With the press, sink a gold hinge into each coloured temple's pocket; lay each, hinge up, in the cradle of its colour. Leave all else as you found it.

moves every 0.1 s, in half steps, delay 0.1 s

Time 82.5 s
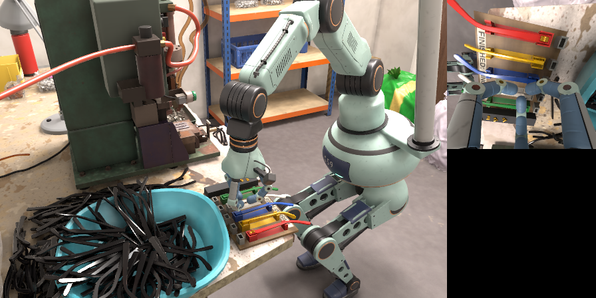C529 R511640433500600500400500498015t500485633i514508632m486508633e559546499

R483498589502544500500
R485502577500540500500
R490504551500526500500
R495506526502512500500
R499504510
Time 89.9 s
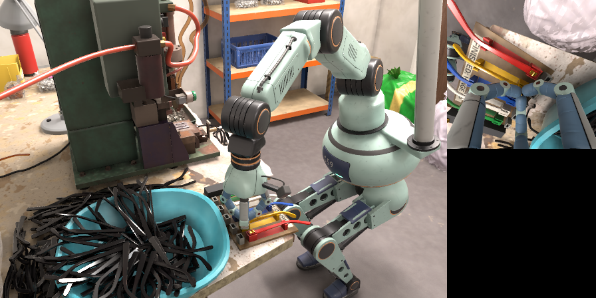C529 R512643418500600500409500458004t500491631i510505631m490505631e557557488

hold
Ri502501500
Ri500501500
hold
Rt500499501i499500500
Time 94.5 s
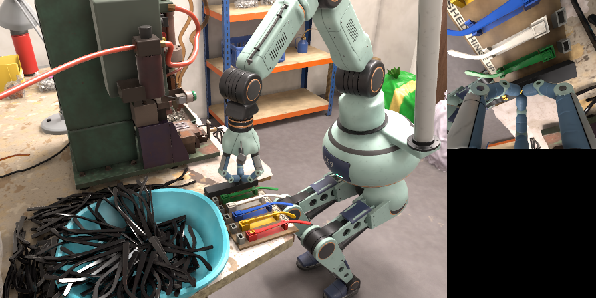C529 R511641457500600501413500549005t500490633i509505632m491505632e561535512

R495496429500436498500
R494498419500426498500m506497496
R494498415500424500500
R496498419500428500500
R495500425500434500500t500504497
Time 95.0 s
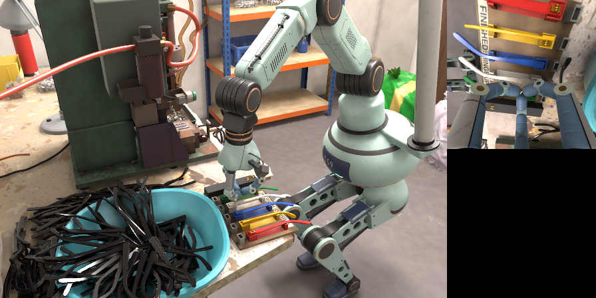C529 R509639437500600502401501488005t500490633i509505633m491505633e558544502

R496504447500454500500
R497506471500474500500
R499502488498488502500t500503498i496498498m504498498
hold
hold
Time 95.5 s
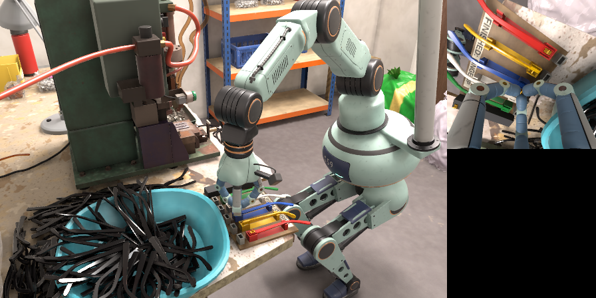C529 R509640427500600501409500459005t500490633i509506633m491505633e557552493

R498500500500500500500
hold
Ri497498498m503498498
R500502502t500502498
R500506500
R500510500498500498500
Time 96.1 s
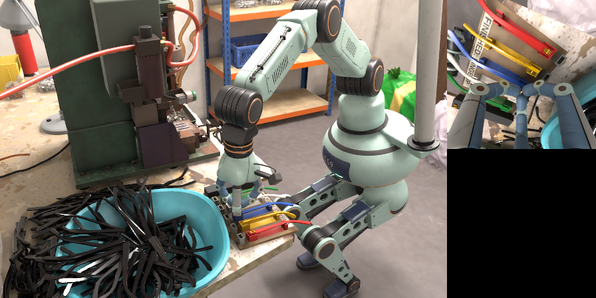C529 R509640427500600501409500459005t500490633i509506633m491505633e557552494

R500512500
R500512500t500503498i497498497
R502508498m504498497
R502506500
R500504500i496497497
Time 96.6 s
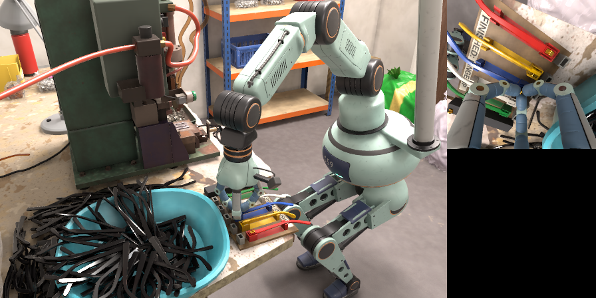C529 R509643427501600501409501459005t500490633i509505633m491505633e556553493

Ri495497497
Rt500504497m505497496
hold
Rt500503498i496498497m504498497
Rt500501499i499499499m501499499
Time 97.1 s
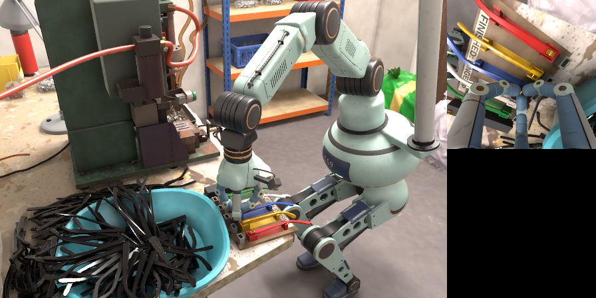C529 R509644427501600501409501459005t500489633i509505633m491505633e556553493

Rt500499500i501501500m499501500
Rt500496500i503502500m497502500
Rt500495500i505503500m495503500
Ri504502500m496502500
hold
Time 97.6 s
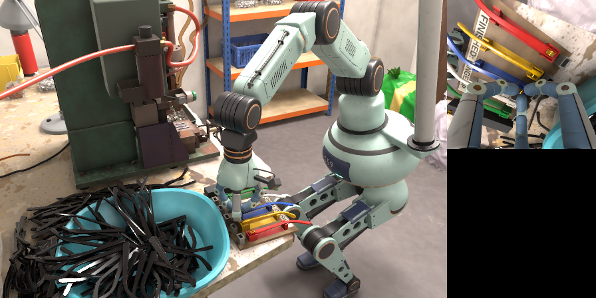C529 R509644427501600501409501459013t500485633i512507633m488507633e556553493

hold
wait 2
R500494500
R502488502500498500500
R503484510500488500500
R504484521500474500500
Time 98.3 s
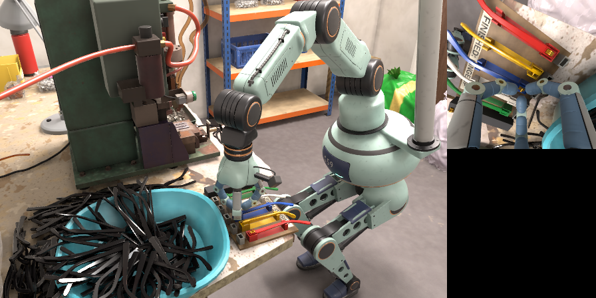C529 R509642427501600501410501457015t500484633i514508633m486508633e556552493

R508490537500454500500
R510496550500440500500
R511496556500432500500
R511498556500428500500
R511498556500428498500
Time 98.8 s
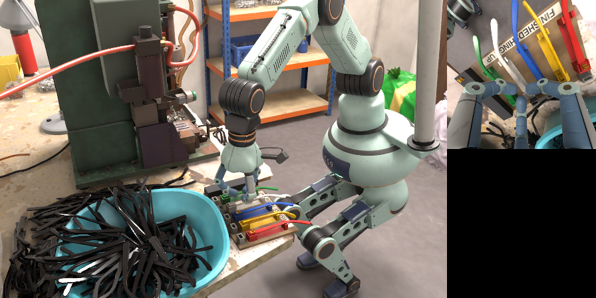C529 R511640439500600500442500419015t500484633i514508633m486508633e559543501

R511498556502428498500
R511498556502430500500
R511498556500430500500
R510500552500436500500
R509502545502442500500
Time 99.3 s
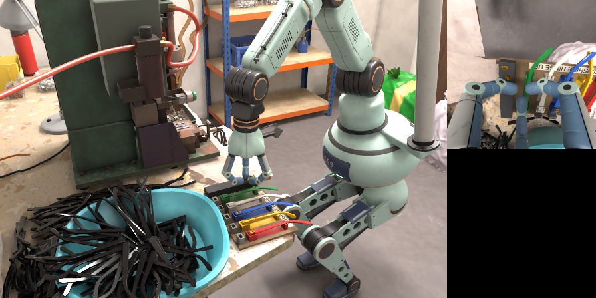C529 R514639454500600500504500400015t500484633i514508633m486508633e563535511

R506504531502460500500
R502506514500480498500
R501504504
hold
hold
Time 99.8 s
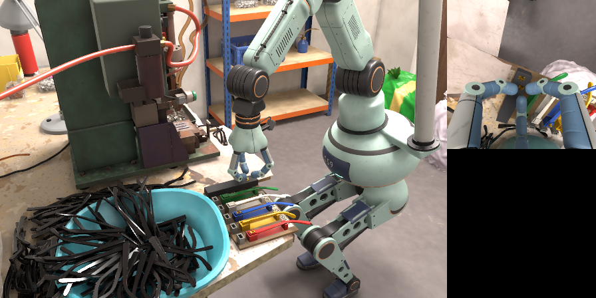C529 R516641459501600500528500404015t500484633i514508633m486508633e564532515

hold
R500506500502500502500
R500512500
R500514500
R500512500
hold
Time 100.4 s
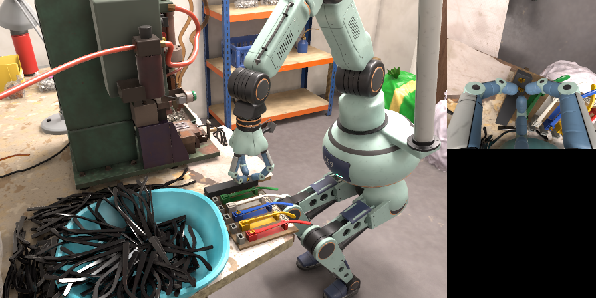C529 R516642459500600501528501404015t500484633i514508633m486508633e564533514

hold
hold
Rt500505500i496498500m504497500
hold
Rt500505500i495497500m504497500
Rt500501499i498499499m502499499
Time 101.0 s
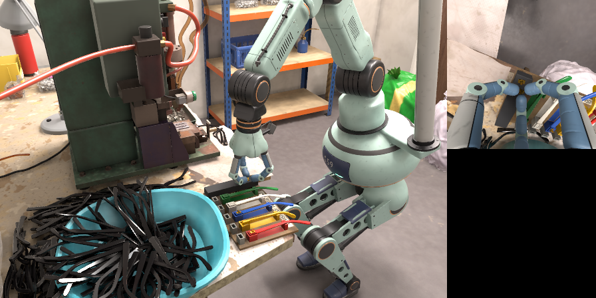C529 R516643459500600501528501404009t500488633i512507633m489506633e563533514

Rt500503498i495497497m505498497
Rt500501499i498499499m502499499
Rt500503498i496498497m504498497
Rt500505497i493496495m507496495
hold
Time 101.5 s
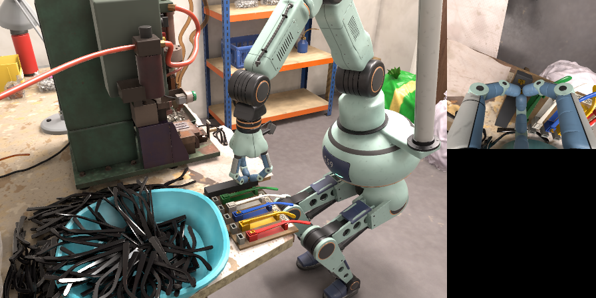C529 R516643459500600501528501404005t500490632i509505632m491505632e563533514

hold
R500496500
R498492500500502500500
R497488496500508500500
R495486489500520502500
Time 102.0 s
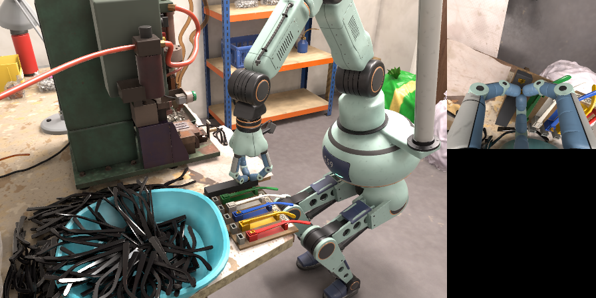C529 R516642459500600501528501404005t500490632i509505632m491505632e563533514

R491488477500540502500
R486494466500558500500
R483498460500566500500
R483498458498570502500
R483498458498572502500
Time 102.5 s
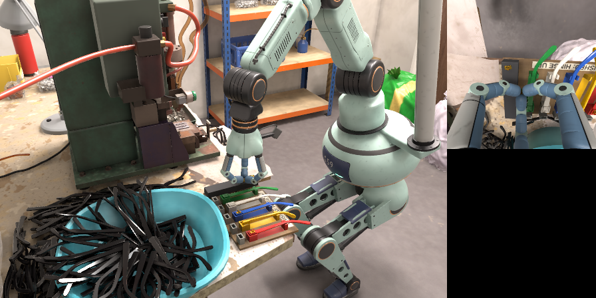C529 R512640452500600501487501401005t500490632i509505632m491505632e562536510

R483500458500572502500
R481500455500574502500
R481498457498572502500
R483498460498568502500
R486502464500560502500
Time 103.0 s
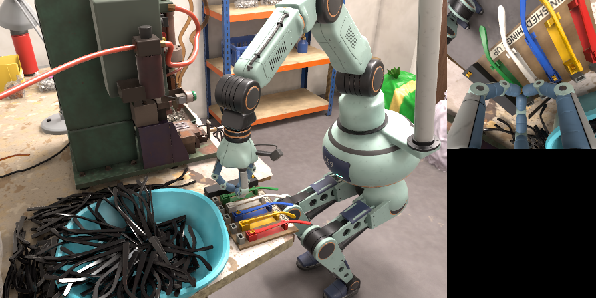C529 R508639441499600501428500431005t500490632i509505632m491505632e558543502

R489504474500544502500
R494504487498524500500
R499504496498510500500
hold
hold
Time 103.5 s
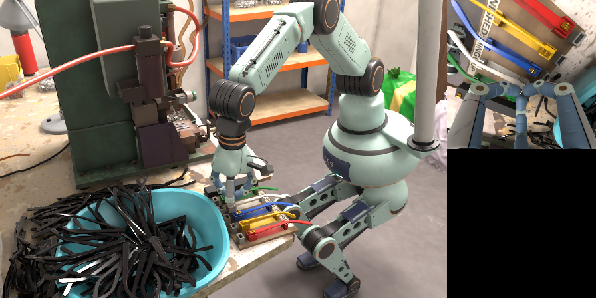C529 R505640435499600501409500460005t500490632i509505632m491505632e556548498

hold
R498504500
R498510500498500498500
R498512500
R500512500
R500510500
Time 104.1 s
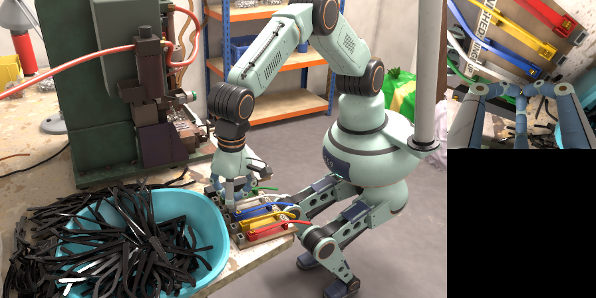C529 R505642435500600501408500460005t500490632i509505632m491505632e556549498

R500508500
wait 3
Rt500503498i496497497m505498497
Rt500501500i499500500m501500500
Rt500498500i502501500m498501500
Rt500496500i504502500m496502500
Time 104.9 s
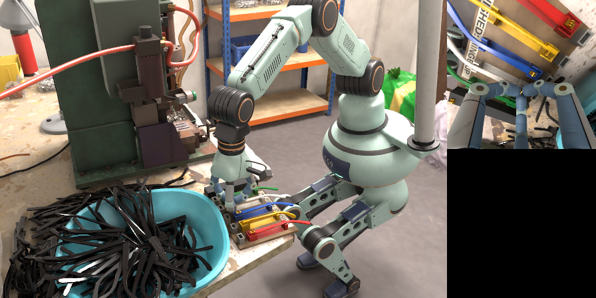C529 R505644435500600501408500460005t500490632i509505633m491505632e555549498

Rt500495500i504502500
Rm497502500
Rt500498500
hold
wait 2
R500494500
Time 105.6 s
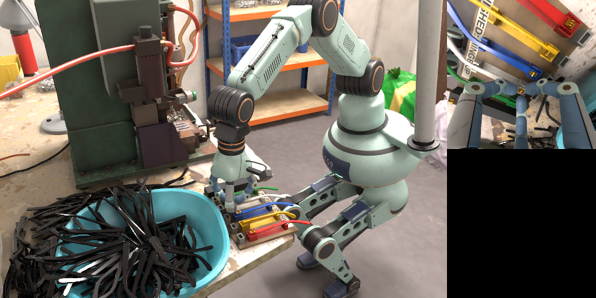C529 R505644435500600501408500460015t500484632i513508633m486508632e555549498

R502488500
R505484509500512500500
R508484517500526500500
R514488532498546500500
R521496543498562500500
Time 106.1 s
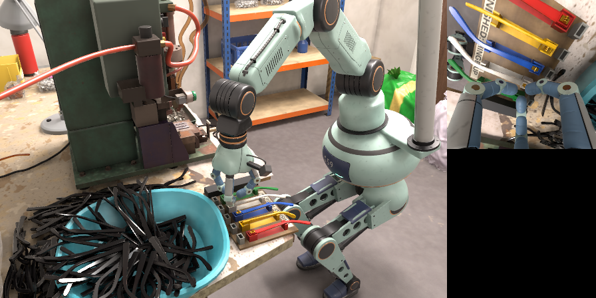C529 R506640437500600500404500472015t500484632i513508633m486508632e557546500

R522498547500570500500
R522498547500572498500
R523496545500570498500
R522496547500570500500
R522498549500572500500
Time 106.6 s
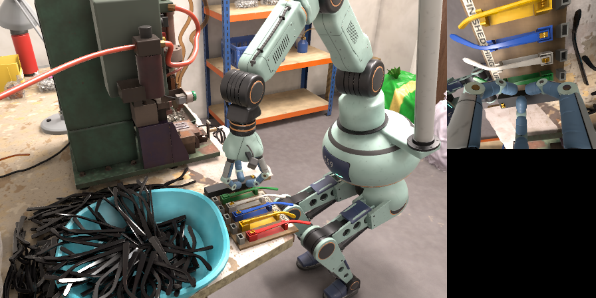C529 R513640450500600500407500537015t500484632i513508633m486508632e561537508

R522500547500570500500
R521500543502564500500
R520502537502556500500
R513504526500540500500
R504506513500520500500
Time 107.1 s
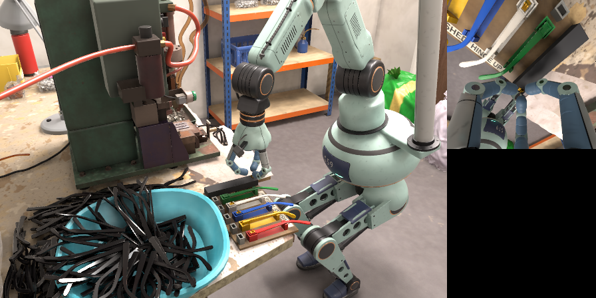C529 R518640462500600500443500582015t500484632i513508633m486508632e566530516

R501504504
hold
hold
hold
R500508500500500498500
R500512500
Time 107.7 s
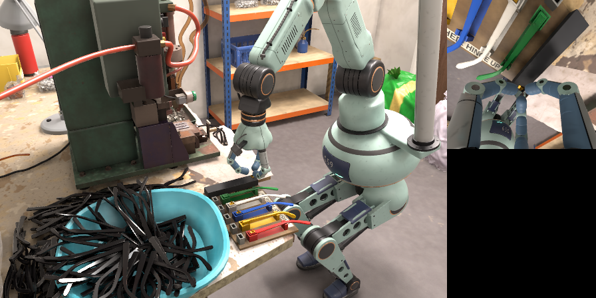C529 R518640463500600500447500585015t500484632i513508633m486508632e566530517

R500512500
R500510500
R500506500
R500502500
hold
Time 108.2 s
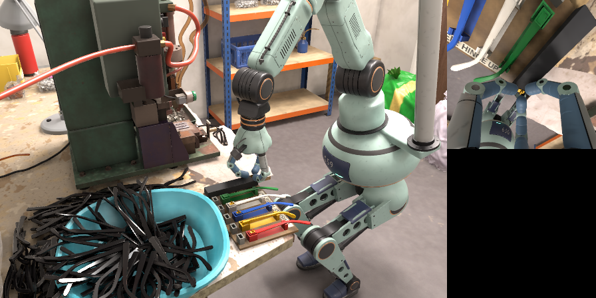C529 R519643463501600501447500585015t500484632i513508633m486508632e565531516

hold
Rt500505500i496498500m504498500
hold
Rt500505500i496498500m504498500
Rt500501500i498499499m502499499
Rt500503498i495497497m504497497
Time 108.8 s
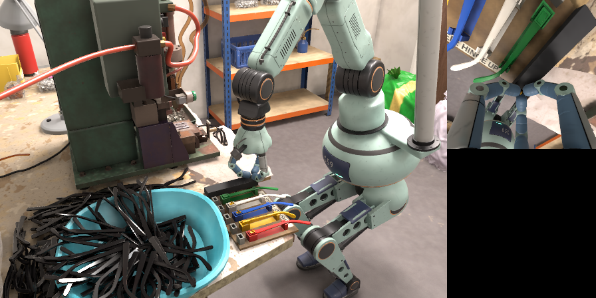C529 R519643463501600500447500585006t500490632i510506633m490506632e565531516

Rt500501499i498499499m501499499
Rt500503499i496498498m504498498
Rt500505497i494496496m507496496
Ri493496495m507496495
hold
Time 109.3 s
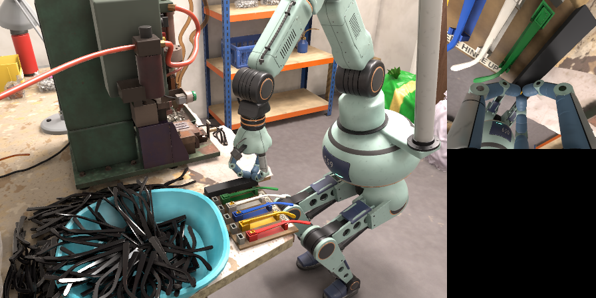C529 R519643463501600500447500585005t500490633i509505633m491505632e565531516

hold
R500496500
R500492500
R497486496498492500500
R491486491498478500500
R482490482500458500500
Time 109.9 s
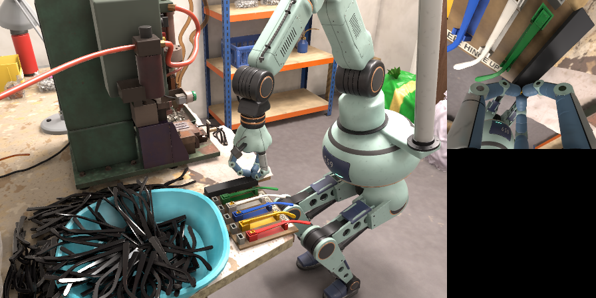C529 R518641462501600500446500584005t500490633i509505633m491505632e565530516

R475496473500442500500
R474498469500434500500
R472498468498430500500
R472498466498428500500
R470498466498428502500
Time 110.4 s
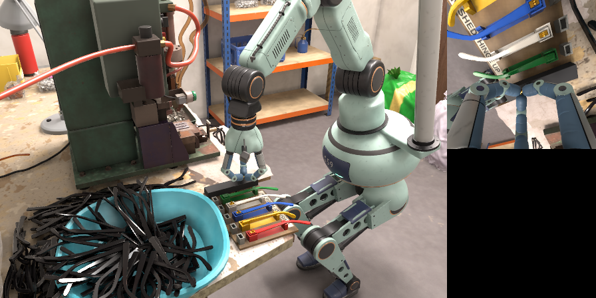C529 R512640455501600499411501545005t500490633i509505633m490505632e562535512

R472500466498430502500
R472500468498432500500
R474500469498432500500
R475502473498438500500
R482504482500458500500
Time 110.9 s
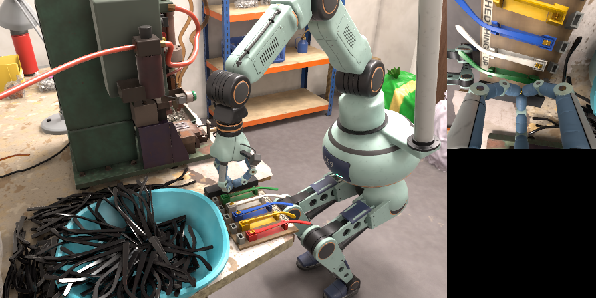C529 R504639446502600498402501481005t500490633i509505633m491505632e557542506

R491504491500478502500
R497502496
R500502498500498500500
hold
R500500500
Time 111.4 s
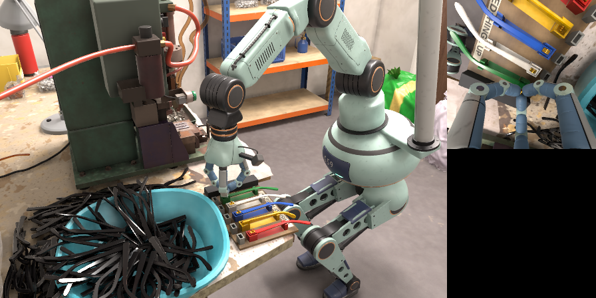C529 R502640443502600498408501460005t500490633i509505633m491505632e555545504

hold
R500506500500500502500
R500512498502500502500
R500512498504500502500
R498510498
R500508500
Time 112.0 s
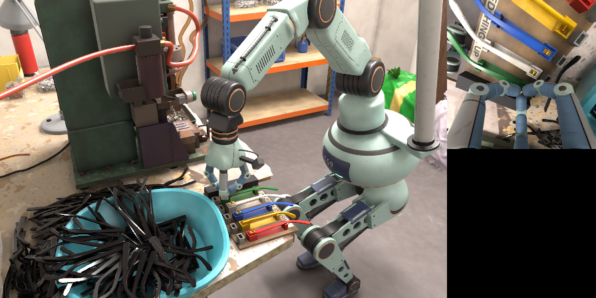C529 R502642443501600500408500460005t500490633i509505633m491505632e555545503

R500506500
hold
hold
hold
Rt500503498i496498497m504498497
Rt500500499i499500500m501500500
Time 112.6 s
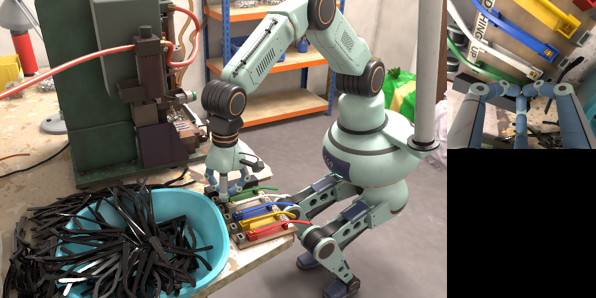C529 R502643443500600500408500460005t500490633i509505633m491505632e554546502

Rt500498500i502501500m498501500
Rt500495500i504502500m496502500
hold
Ri503502500
Ri502501500
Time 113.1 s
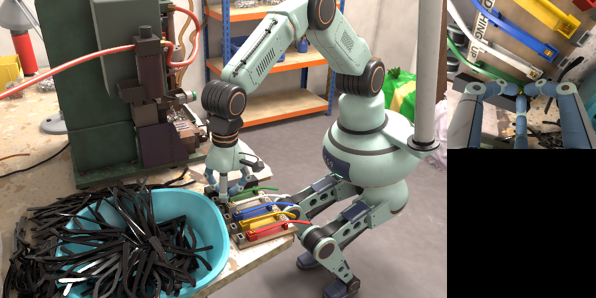C529 R502643443500600500408500460013t500485633i513507633m487507632e555546502

Rt500499500
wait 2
R500488500
R500476500
R500470500
R500472500
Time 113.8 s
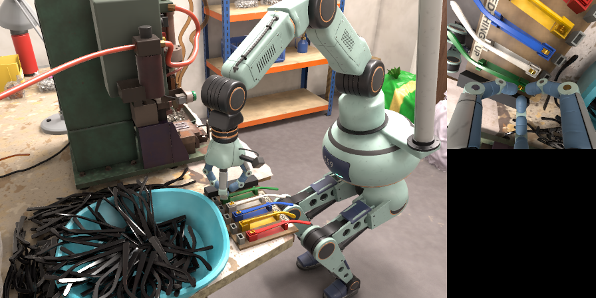C529 R502640443500600500408500460015t500484633i514508633m487507632e555545503

R500482500
hold
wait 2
Rt500504505i492495502m508496502
hold
Rt500503504i492495501m508495501
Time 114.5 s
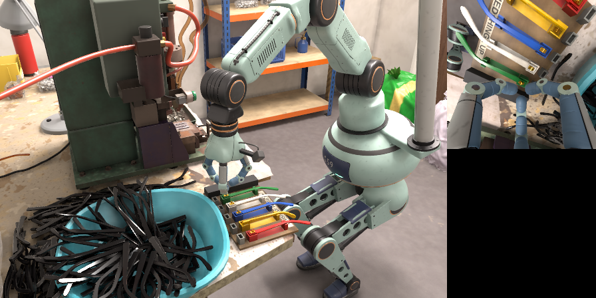C529 R502637443500600500408500460013t500485634i513507633m488507633e556544504

Rt500500502i492495500m508495500
Rt500499502i493496501m507496501
Ri494498502m506498502
Ri496500503m504500503
Rt500500501i498501503m502501503
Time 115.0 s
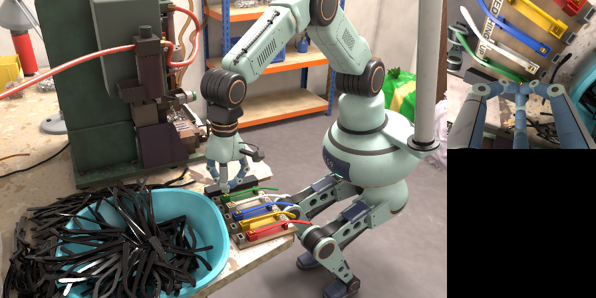C529 R502637443500600500408500460001t500487639i506501639m494501639e556544504

Ri500502504m500502504
Rt500499501i501503504m499502504
Rt500498503i501502504m498502504
Rt500497503
R500500500500498500500t500496504
R502500500500494500500t500496503
R504500502500488502500t500496503
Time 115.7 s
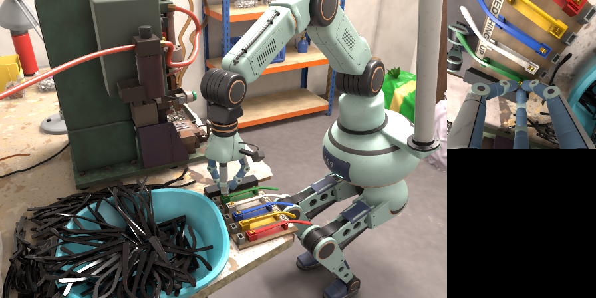C529 R502637443500600500408500460008t500483644i508505647m491505647e556544504

R506500503502480502500
R510500503502472502500
R512500501502466502500
R512500501502464502500
R510500501502464502500
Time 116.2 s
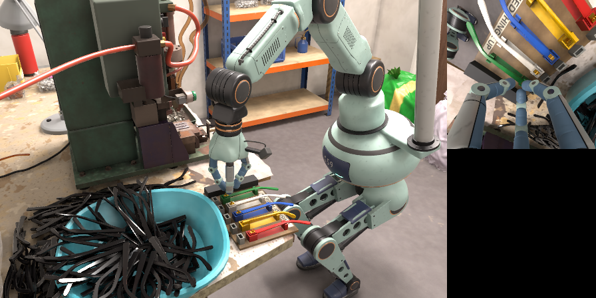C529 R504637444498600501419499441010t500479647i508504647m491505647e557542504

R510500503501464504500
R512500503501464504500
R512500503502464502500
R510500503502464502500
R510498503500464502500
